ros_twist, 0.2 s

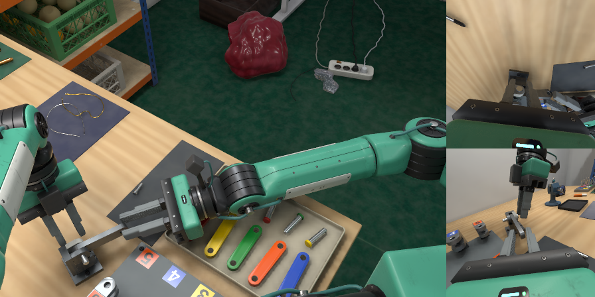R 339 501 49, -16 98 -14, 99 16 1, 23. L 331 600 57, -29 -17 -94, 48 -88 0, 24. Camera -81 383 740, 64 -7 -77, -12 -99 0

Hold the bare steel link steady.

right_twist: {linear: {x: 0.000, y: -0.001, z: -0.003}, angular: {x: 0.03, y: 0.00, z: -0.06}}
right_gripper: {position: 0.023}
left_twist: {linear: {x: -0.003, y: -0.005, z: -0.017}, angular: {x: 0.00, y: 0.00, z: 0.00}}
left_gripper: {position: 0.024}
